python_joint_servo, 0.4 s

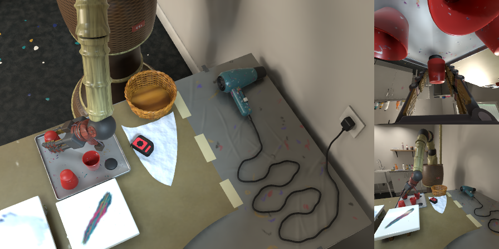R joints 38 49 45 55 -49 61 147, 374 -499 61, -60 -38 -71, 52 -85 1, 49. Torso joints 321. Base. Camera 1131 -662 1370, -34 36 -87, 66 75 5
arm.servo_j([0.661, 0.855, 0.785, 0.952, -0.858, 1.067, 2.570])
arm.gripper.move(0.049)
torso.move(0.321)
base.move(0.000, 0.000, 0.000)

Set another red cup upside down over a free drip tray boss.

arm.servo_j([0.660, 0.859, 0.785, 0.950, -0.856, 1.066, 2.570])
arm.gripper.move(0.043)
